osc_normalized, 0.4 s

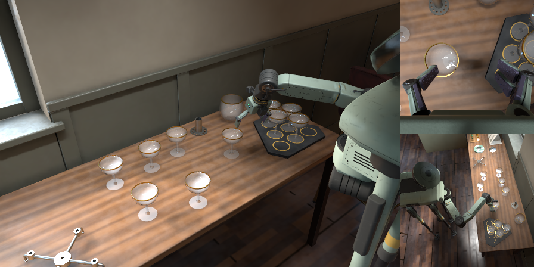R 755 -120 162, 40 -8 -91, -21 -98 0, 114. Base. Camera -101 763 900, 68 -49 -55, -60 -80 -1

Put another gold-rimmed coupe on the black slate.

[0.000, 0.000, 0.000, 0.000, 0.000, 0.000, -0.90, 0.212, 0.336, 0.003]
